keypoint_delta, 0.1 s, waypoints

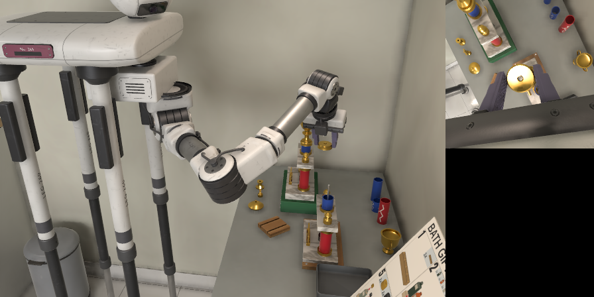R 287 528 1118, 19 90 40, 91 0 -42, 41. Base. Camera 856, -1 44 90, 100 3 0

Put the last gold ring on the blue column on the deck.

R512558470507499498497499503 B500500500
